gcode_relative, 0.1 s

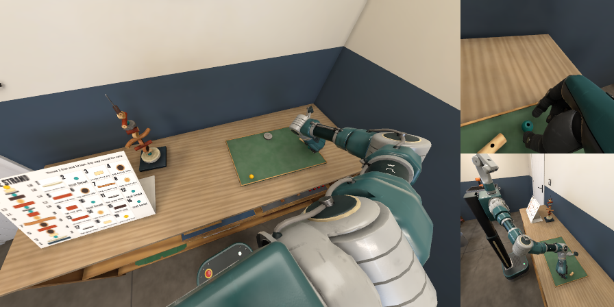R 367 -654 45, 22 -30 -93, -80 -60 0, 11, tips 15 28 125, 16 66 126, 7 43 74, -10 40 66, -22 39 60. Base. Head -28 55. Camera 116 -40 689, 51 -26 -82, -46 -89 0

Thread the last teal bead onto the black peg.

G91 G1 X0.0 Y0.0 Z0.0 A0.0 B0.0 C0.0 S11.2
